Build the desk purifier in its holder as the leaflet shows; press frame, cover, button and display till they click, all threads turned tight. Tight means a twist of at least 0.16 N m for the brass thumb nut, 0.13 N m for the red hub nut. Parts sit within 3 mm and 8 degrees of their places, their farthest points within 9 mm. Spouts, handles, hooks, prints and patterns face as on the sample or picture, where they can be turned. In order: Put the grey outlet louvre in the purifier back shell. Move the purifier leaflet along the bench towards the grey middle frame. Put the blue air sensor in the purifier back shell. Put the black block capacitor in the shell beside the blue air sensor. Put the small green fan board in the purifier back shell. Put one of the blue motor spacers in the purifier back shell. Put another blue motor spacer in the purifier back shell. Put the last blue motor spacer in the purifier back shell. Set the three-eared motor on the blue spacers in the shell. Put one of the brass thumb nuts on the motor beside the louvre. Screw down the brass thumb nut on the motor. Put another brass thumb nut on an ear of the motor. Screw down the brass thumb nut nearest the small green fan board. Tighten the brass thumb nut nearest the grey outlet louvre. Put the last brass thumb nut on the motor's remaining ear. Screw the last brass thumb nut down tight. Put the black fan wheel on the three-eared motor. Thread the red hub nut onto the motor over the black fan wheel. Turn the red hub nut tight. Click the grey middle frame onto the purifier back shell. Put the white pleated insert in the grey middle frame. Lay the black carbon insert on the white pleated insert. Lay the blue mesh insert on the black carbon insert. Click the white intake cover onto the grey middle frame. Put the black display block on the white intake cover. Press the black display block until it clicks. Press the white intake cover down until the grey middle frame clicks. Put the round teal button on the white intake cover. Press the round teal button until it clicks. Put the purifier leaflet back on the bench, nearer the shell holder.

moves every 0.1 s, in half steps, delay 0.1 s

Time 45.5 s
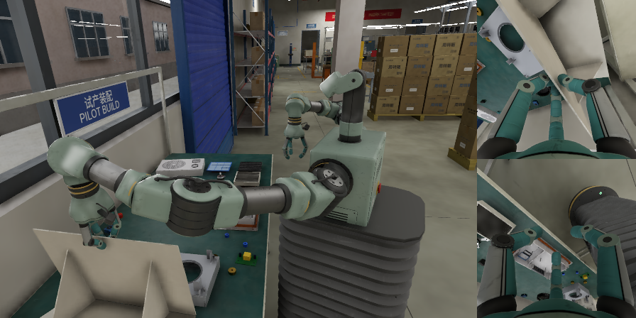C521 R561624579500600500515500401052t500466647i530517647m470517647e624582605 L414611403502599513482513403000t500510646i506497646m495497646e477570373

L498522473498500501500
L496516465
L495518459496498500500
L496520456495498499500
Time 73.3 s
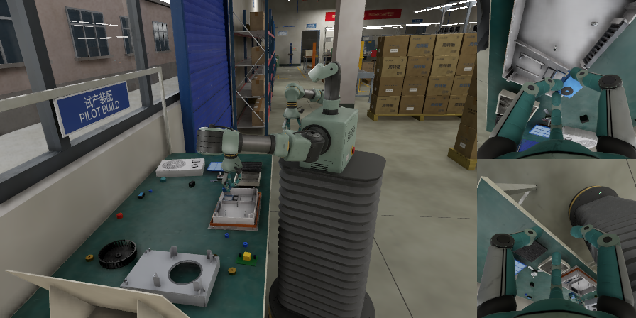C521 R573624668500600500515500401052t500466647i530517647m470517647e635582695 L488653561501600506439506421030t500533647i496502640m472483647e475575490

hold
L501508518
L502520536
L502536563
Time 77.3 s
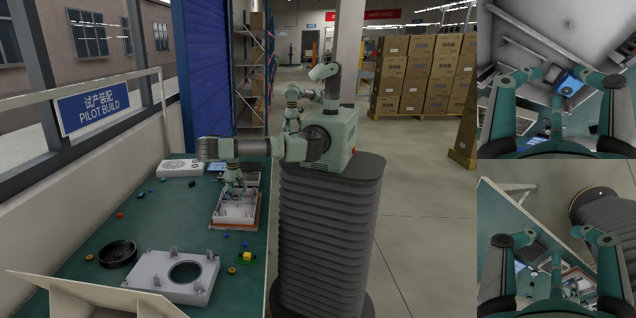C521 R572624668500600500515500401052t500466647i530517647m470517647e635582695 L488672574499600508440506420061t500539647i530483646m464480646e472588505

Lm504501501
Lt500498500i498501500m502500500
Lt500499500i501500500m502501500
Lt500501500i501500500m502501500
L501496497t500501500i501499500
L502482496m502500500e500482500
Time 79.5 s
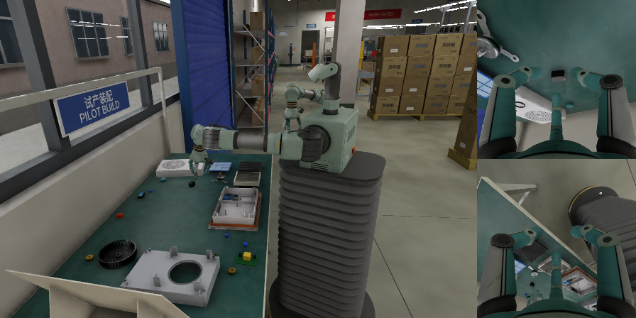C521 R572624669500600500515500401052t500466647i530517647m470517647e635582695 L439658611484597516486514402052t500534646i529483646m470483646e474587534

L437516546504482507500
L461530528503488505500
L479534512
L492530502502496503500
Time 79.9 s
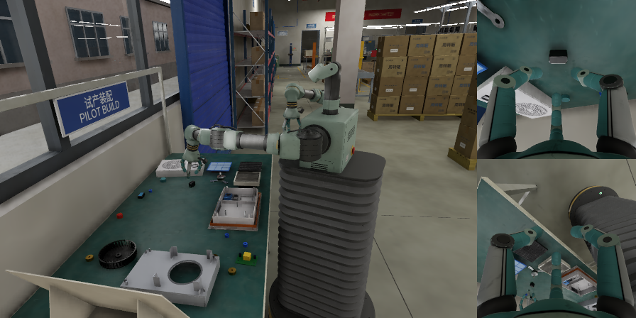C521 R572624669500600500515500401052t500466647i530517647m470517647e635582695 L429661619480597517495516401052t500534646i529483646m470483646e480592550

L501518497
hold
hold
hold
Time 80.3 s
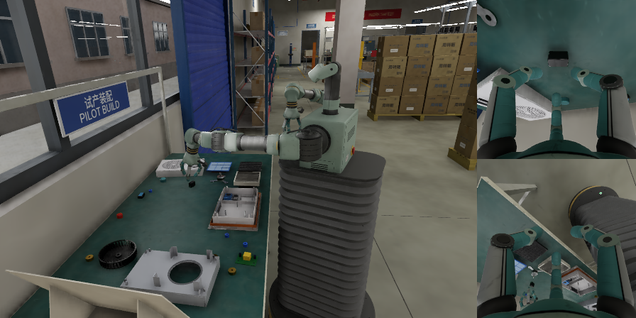C521 R572624669500600500515500401052t500466647i530517647m470517647e635582695 L428665619479596517496517401052t500534646i529483646m470483646e481595552

hold
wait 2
L503496494
hold
hold
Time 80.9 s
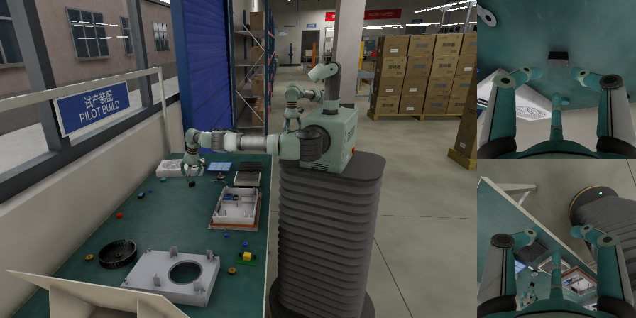C521 R572624669500600500515500401052t500466647i530517647m470517647e635582695 L428665619479596517496517401052t500534646i529483646m470483646e480596552

hold
hold
L504514495
L503534494
L503550494
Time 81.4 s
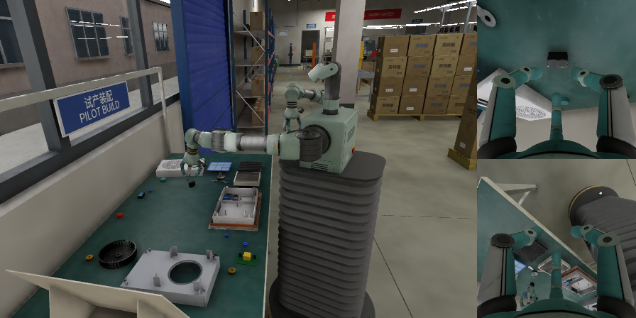C521 R572624669500600500515500401052t500466647i530517647m470517647e635582695 L428666619478596517496517401052t500534646i529483646m470483646e480595551

L503550494
L504536495
L504518495
hold
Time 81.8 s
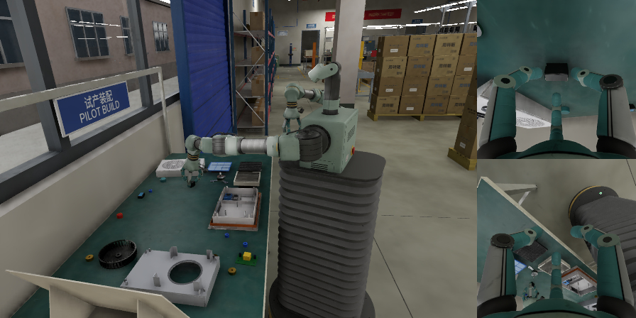C521 R572624669500600500515500401052t500466647i530517647m470517647e635582695 L428673619479596517496516401052t500534646i529483646m470483646e481601552

Lt500496500i497502500m503502500
Li496502500m504502500
Lt500496500i496502500m504502500
Lt500496500i496502500m504502500
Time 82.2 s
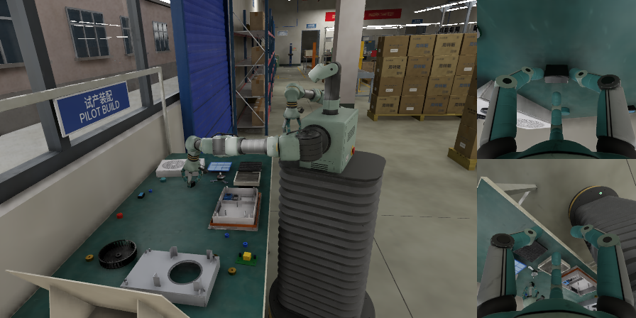C521 R572624669500600500515500401052t500466647i530517647m470517647e635582695 L428674619479596517496517401046t500531646i527484646m473484646e481601552

Lt500496500i496502500m504502500
Lt500498500i499501500m504502500
L502496496t500501500i501500500m504502500
Lm504502500
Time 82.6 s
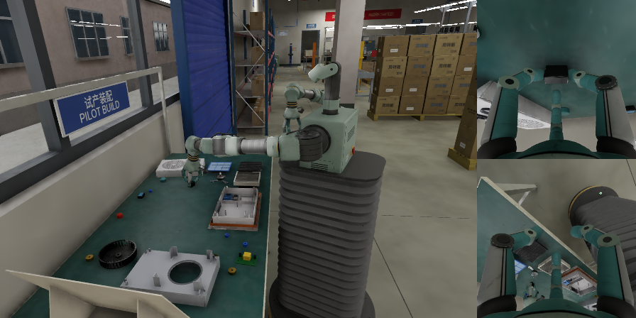C521 R572624669500600500515500401052t500466647i530517647m470517647e635582695 L428674619479596517496517401040t500529647i525485647m477487646e481601552

Lm504502500
Lm504502500
Lm504503500
Lm504503500
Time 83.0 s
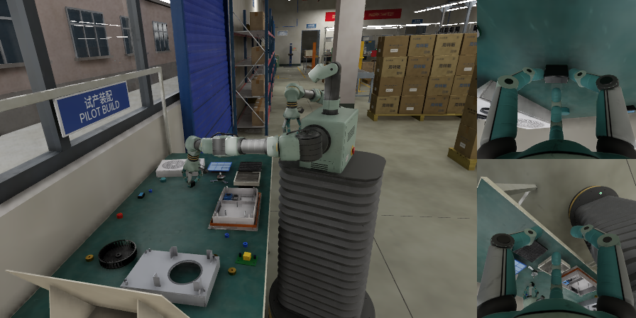C521 R572624669500600500515500401052t500466647i530517647m470517647e635582695 L428674619479596517496517401038t500530647i526485647m482489646e481601552

Lm504503500
Lm504502500
Lm504502500
Lm504502500
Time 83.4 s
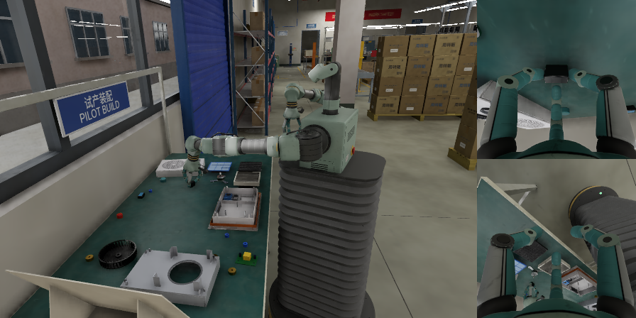C521 R572624669500600500515500401052t500466647i530517647m470517647e635582695 L428674619479596517496517401035t500530647i526485647m486492647e481601552

Lm504502500
Lm504503500
Lm504503500
Lm504503500
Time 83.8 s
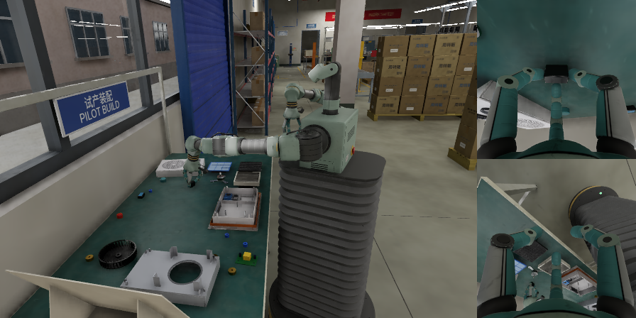C521 R572624669500600500515500401052t500466647i530517647m470517647e635582695 L428674619479596517496517401031t500530647i526485647m491495647e481601552

Lm505502500
Lt500498499i497502499m503501498
Lt500494499i493505498m506503496
Lt500491497i489507496m509505494
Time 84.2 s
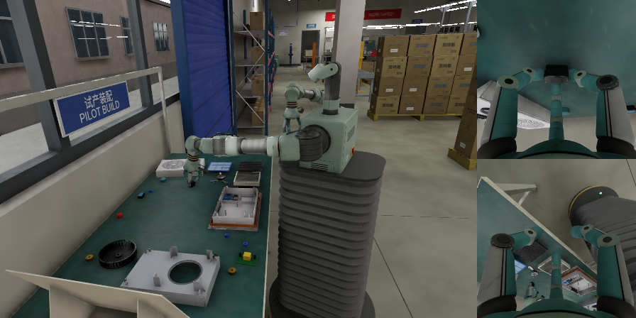C521 R572624669500600500515500401052t500466647i530517647m470517647e635582695 L428674619479596517496517401026t500529646i525485646m496497646e481601552

Lt500491497i489507496m508505495
hold
Lt500495498i494505497m503502498
hold
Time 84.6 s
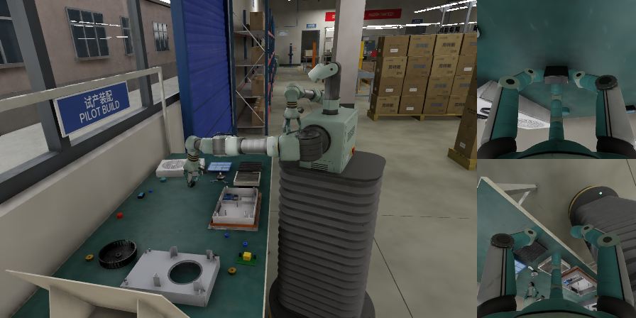C521 R572624669500600500515500401052t500466647i530517647m470517647e635582695 L428674619479596517496517401023t500528646i523485646m497498644e481601552

hold
L506478494
L510456489500504500500
L521434481500524500500
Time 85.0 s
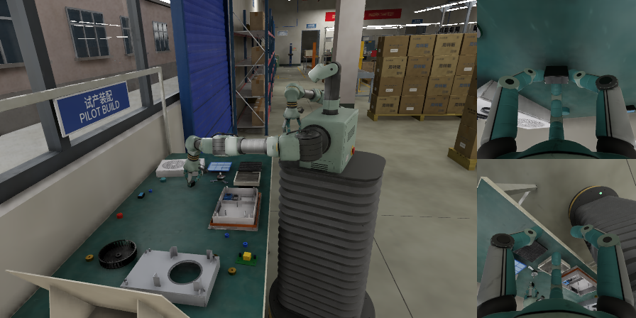C521 R572624669500600500515500401052t500466647i530517647m470517647e635582695 L428673619479596517496517401023t500528646i523485646m497498644e481601552

L537426472500546500500
L550422459500568500500
L562422452502582499500
L569432448502588499500t500494498i494506498
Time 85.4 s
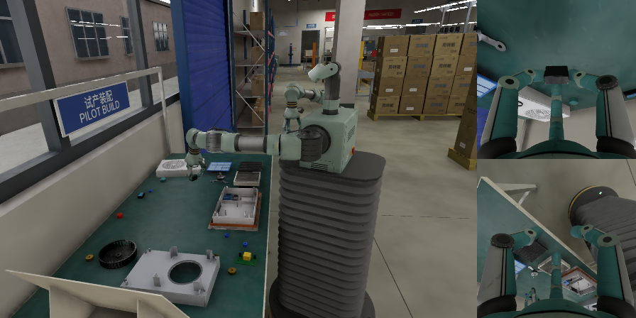C521 R572624669500600500515500401052t500466647i530517647m470517647e635582695 L434662615483596522471516406023t500528646i523485646m497498644e476593541

L573444446499590498500t500493498i493507497m505502497
L573462446499590498500t500492498i492508497m506503497
L573474446499590498500t500491497i491508496m506503496
L574486445500590500500
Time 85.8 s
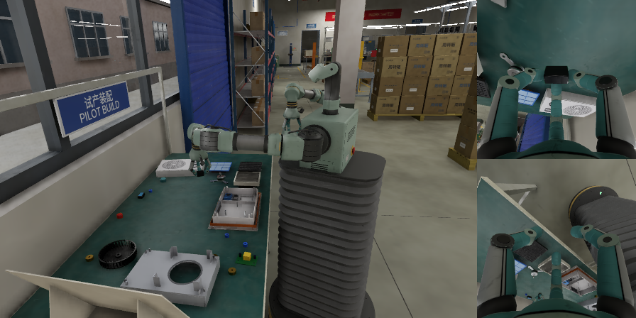C521 R572624669500600500515500401052t500466647i530517647m470517647e636582695 L446653606496596527429516431023t500528646i524486646m498498644e473586526

L574492445500588500500t500493498i491507497m504503498
L576496444500588500500t500495498i494506497m501501499
L577498446499590498500i494506498
L577498446499590498500t500494498m502501498e500490472
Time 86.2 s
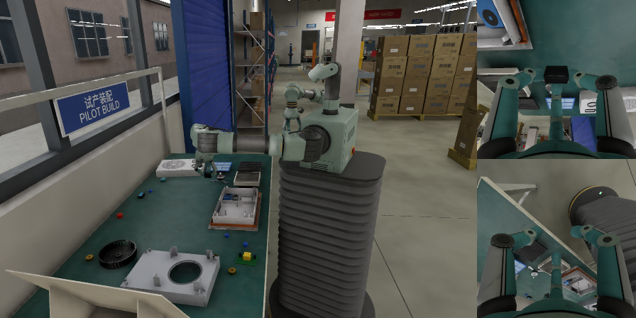C521 R572624669500600500515500401052t500466647i530517647m470517647e636582695 L458652598509596526405516474023t500528646i524486646m497498645e472584516

L577498446499590498500e501484478
L577498446502590499500
L575500447502590499500
L575504447502590499500i493507497m503502499
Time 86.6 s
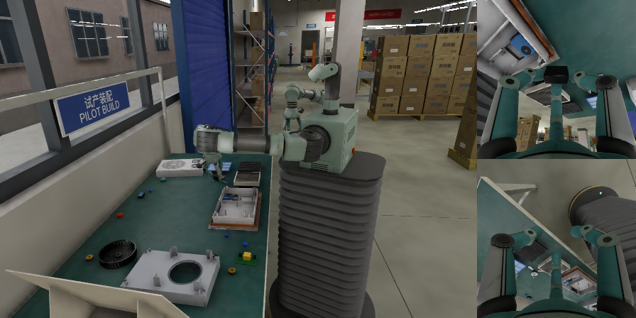C521 R572624669500600500515500401052t500466647i530517647m470517647e635582695 L471652589521596518404517523023t500528646i524486646m497498644e472582511

L575508449500590500500
L576518448500590500500
L575526449500588500500
L571532451500586500500t500493498i492507497m504502498
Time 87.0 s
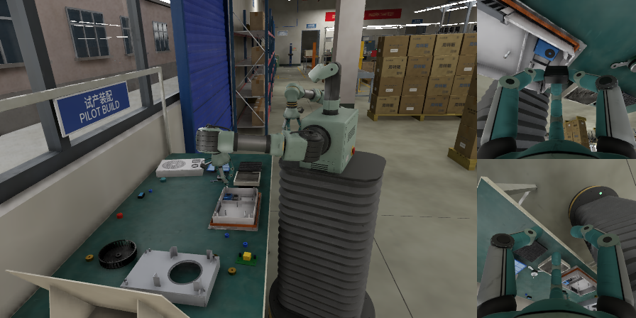C521 R572624669500600500515500401052t500466647i530517647m470517647e635582695 L483654581527596506428516567023t500528646i524486646m497498645e472581509

L563536456500580500500
L546540468499558498500
L528544481499534498500
L513542490
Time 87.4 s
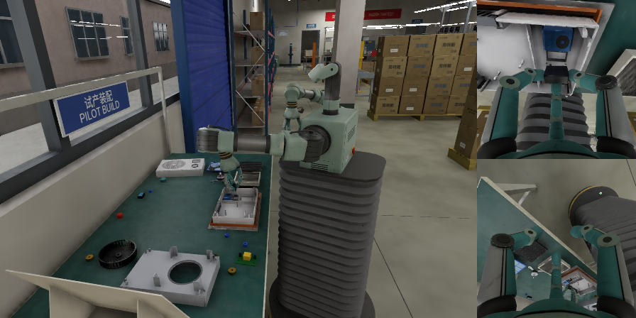C521 R572624669500600500515500401052t500466647i530517647m470517647e635582695 L493660574527596494461517590023t500528646i524486646m497498645e472581510

L506536494500504500500
L502522496
hold
hold
